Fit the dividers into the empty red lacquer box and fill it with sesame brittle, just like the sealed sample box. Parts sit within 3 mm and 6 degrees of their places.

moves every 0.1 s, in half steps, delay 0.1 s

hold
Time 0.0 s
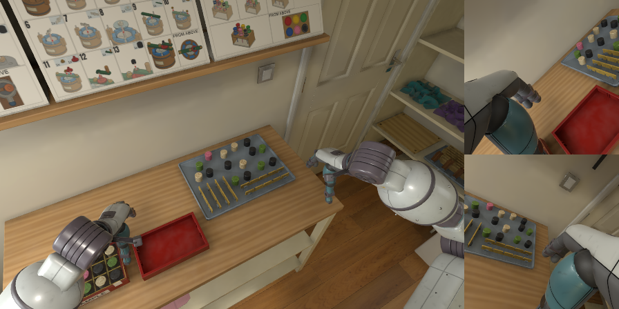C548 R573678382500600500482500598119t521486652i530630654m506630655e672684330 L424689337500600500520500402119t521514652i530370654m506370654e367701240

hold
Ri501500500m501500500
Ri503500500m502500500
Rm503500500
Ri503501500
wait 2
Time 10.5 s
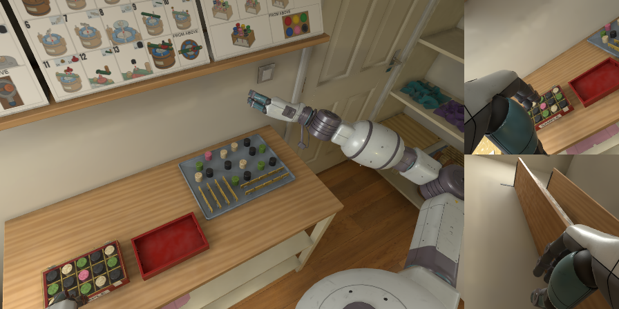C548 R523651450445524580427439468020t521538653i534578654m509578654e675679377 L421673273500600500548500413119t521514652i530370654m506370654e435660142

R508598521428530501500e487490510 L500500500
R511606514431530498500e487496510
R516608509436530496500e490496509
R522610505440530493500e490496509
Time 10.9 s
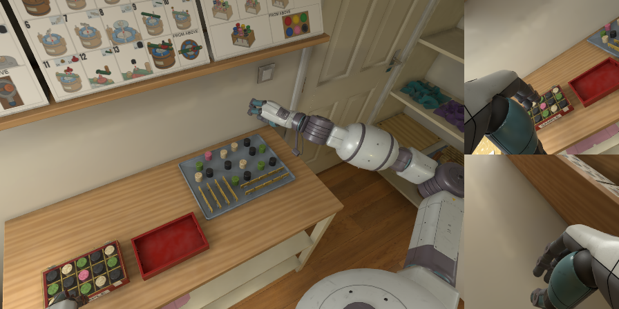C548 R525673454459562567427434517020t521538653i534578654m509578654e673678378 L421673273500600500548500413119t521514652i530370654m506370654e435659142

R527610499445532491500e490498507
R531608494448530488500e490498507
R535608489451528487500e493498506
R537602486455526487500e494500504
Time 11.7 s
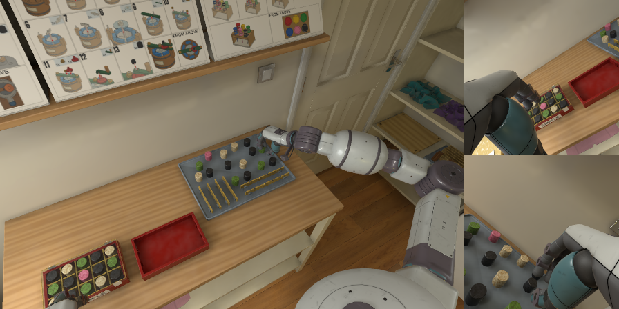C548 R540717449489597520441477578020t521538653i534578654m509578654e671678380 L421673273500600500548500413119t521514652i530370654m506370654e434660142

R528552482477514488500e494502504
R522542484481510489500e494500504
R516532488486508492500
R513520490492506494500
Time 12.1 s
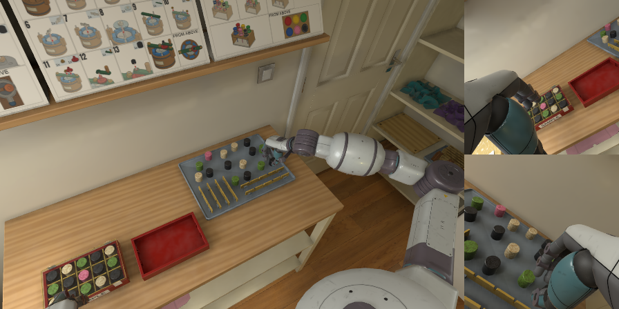C548 R546728444497600504449495586020t521538653i534578654m509578654e670678380 L421673273500600500548500413119t521514652i530370654m506370654e435659142

R507508494495504496500
hold
hold
hold
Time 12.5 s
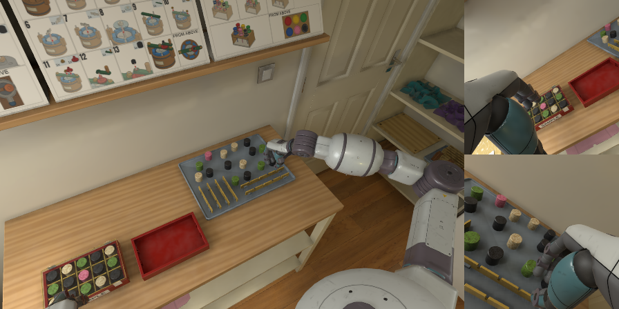C548 R548731443500600500452500588020t521538653i534578654m509578654e669679381 L421673273500600500548500413119t521514652i530370654m506370654e435660142

R501512503
R503524503
R506540507500502500500
R507546510
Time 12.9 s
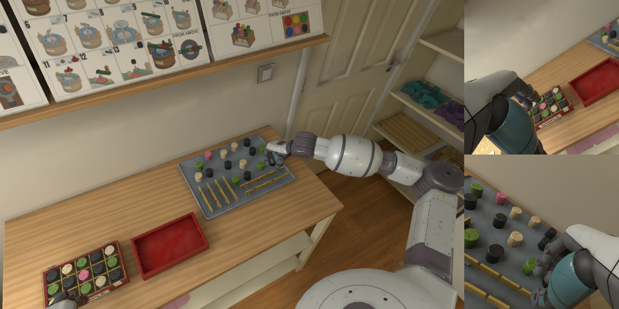C548 R548734443500600500452500588020t521538653i534578654m509578654e669679381 L421673273500600500548500413119t521514652i530370654m506370654e435660142

R506542507
R502528505
R501514503
hold
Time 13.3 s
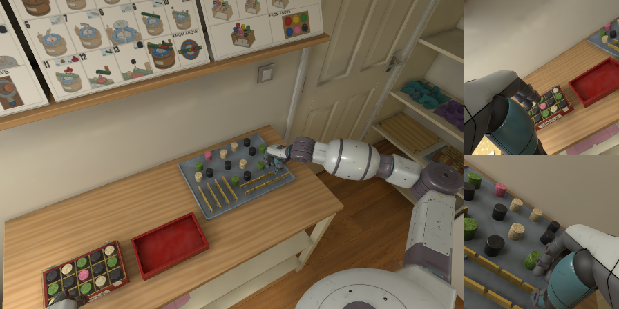C548 R549741444500600500452500588020t521538653i534578654m509578654e670683381 L421673273500600500548500413119t521514652i530370654m506370654e435660142

hold
hold
R500512500501502498500t500504500i500497500m500497500e500494500
R500524500t500506500i500496500m500495500
R501528498i500496500
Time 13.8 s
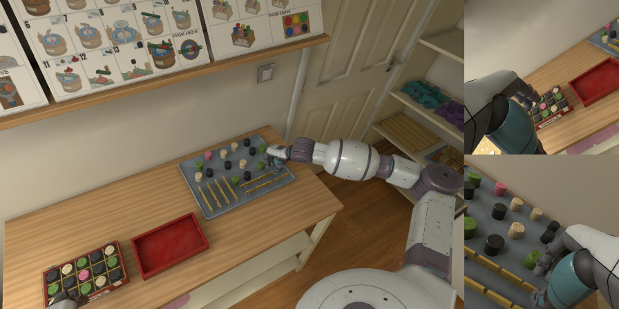C548 R549742445501600500453500588019t521538653i534578654m509578654e670682381 L421673273500600500548500413119t521514652i530370654m506370654e435659142

R501526498t500505500i500495500m500495500
R500514500t500505500i500495500m500495500
Rt500505500i500495500
Rt500505500i500495500m500495500
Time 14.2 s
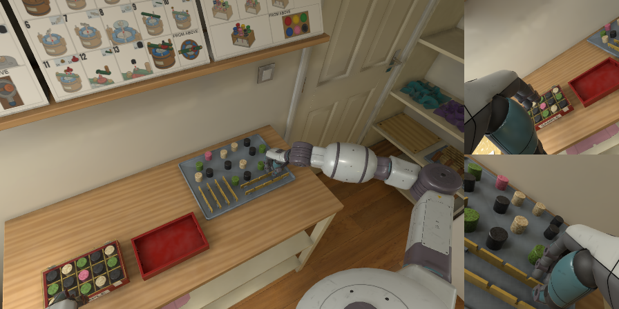C548 R549747444501600500453500588006t522545654i534572655m509571654e669684381 L421673273500600500548500413119t521514652i530370654m506370654e435659142

R500498500t500505500i500495500m500495500
Rt500503498i499499499m500499499
R500498500t501510496i499497498m500497497
R500486500t501517493i498494497m500494496
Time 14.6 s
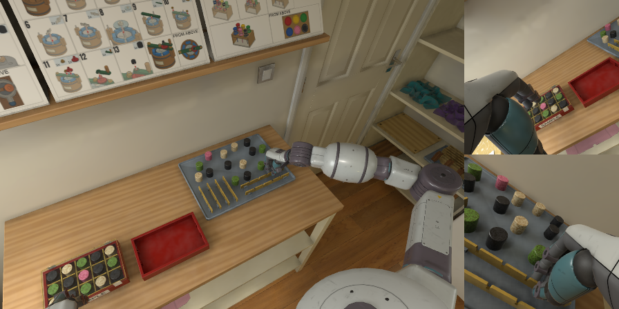C548 R549747444501600501453500588001t522547654i534568655m509568655e669684381 L421673273500600500548500413119t521514652i530370654m506370654e435659142

R498468499t502518493i498492497m499493496
R493442495t502517494
R485426485e494472504 Le502500501
R460440461503500499500t502516495m500493497e480470511
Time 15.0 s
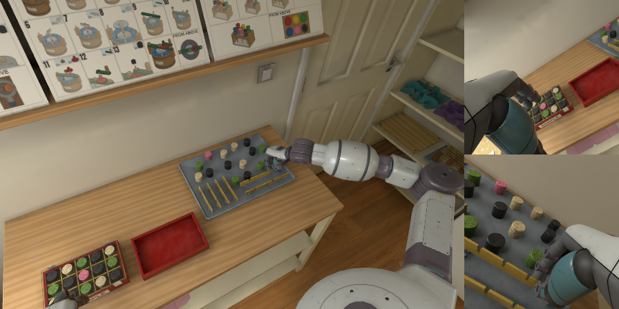C548 R549741444501600501453500588000t522550653i533569654m508569654e669682381 L421673273500600500548500413119t521514652i530370654m506370654e435659142

R436468437
R422492424
R418500423
R418502423e439490530
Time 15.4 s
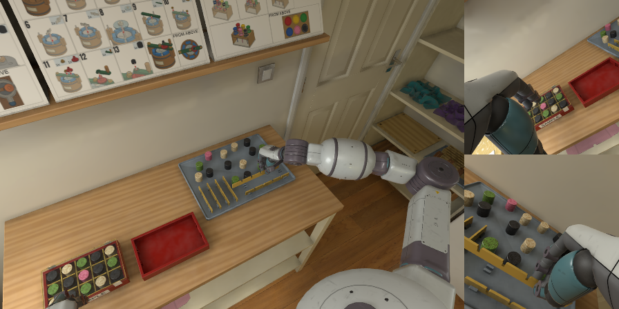C548 R538732433501600502453499588000t522550653i533569654m509569654e663678384 L421673273500600500549500413119t521514652i530370654m506370654e435659142

R419502421502500501500e428484530
R419500421e426484529
R419500421e420492528
R419500421e412492527
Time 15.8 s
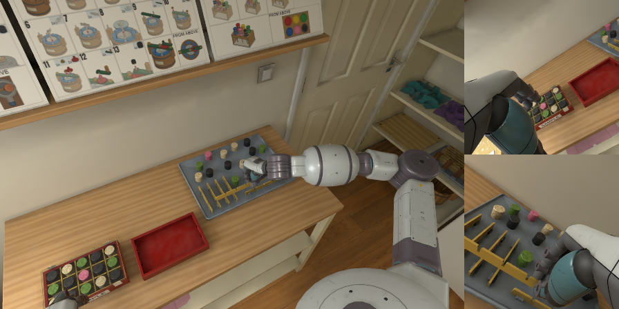C548 R521733418501600503454497589000t522550653i533569654m509569654e649676390 L421673273500600500548500413119t521514652i530370654m506370654e435659142

R418500423501498498500e408492525
R418500423e405486522
R419500421e402490518
R421500422502500501500e394490513
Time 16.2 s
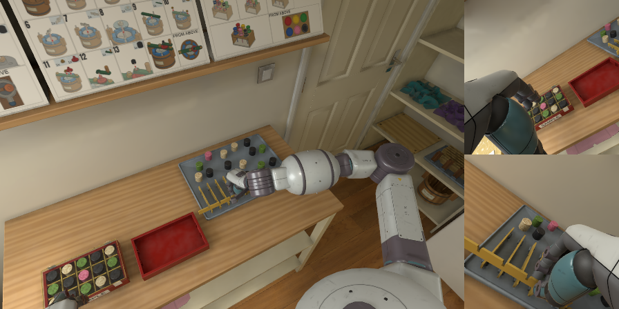C548 R504733402502600504453497588000t522550653i533569654m509569654e630674396 L421673273500600500548500413119t521514652i530370654m506370654e435659142

R421502422e396492509
R419500421e389492504 Le497506501
R419498421502500501500e387490499
R421504422e384498495
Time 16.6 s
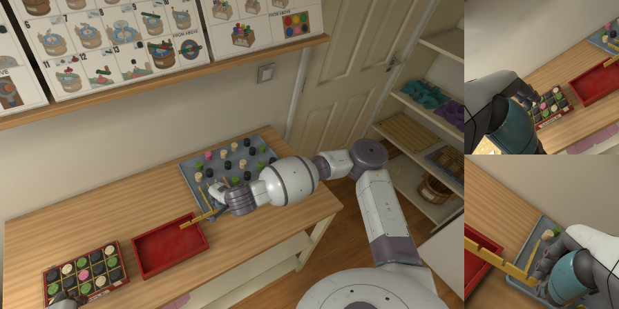C548 R487732386501600505453496588000t522550653i533569654m509569654e609672398 L421673273500600500549500413119t521514652i530370654m506370654e435658142

R417496425e386492487 Le503500499
R421506422501500498500e385500483
R420494424e388492477 Le503492497
R430502430502500501500e401498476
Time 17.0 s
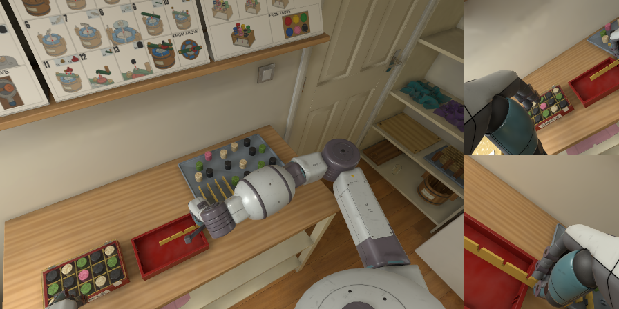C548 R471733370502600506453495588000t522550653i533569654m509569654e585671396 L421672273500600500548500413119t521514652i530370654m506370654e435658142

R442508442e420504478
R461504465
R482514481
R496514494
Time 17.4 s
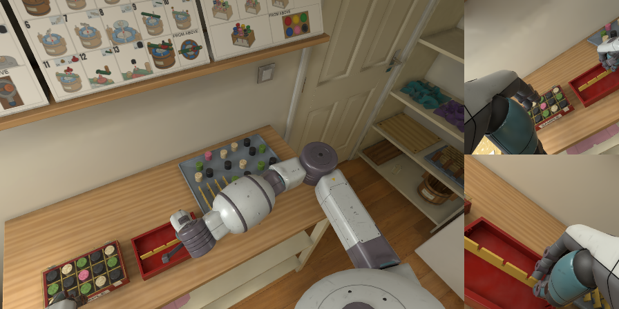C548 R458733359502600507453494588000t522550653i533569654m509569654e568671391 L421673273500600500548500413119t521514652i530370654m506370654e435659142

hold
hold
hold
R499504502501498503500
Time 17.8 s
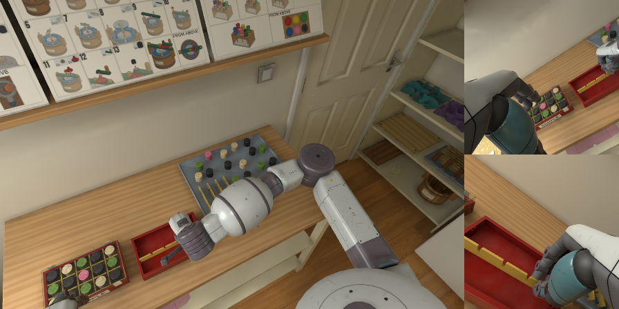C548 R458735358501600507453494588000t522550653i533569654m509569654e567672391 L421673273500600500548500413119t521514652i530370654m506370654e435659142

R498508504
R498512505502498505500
R498512505502498505500
R498512504
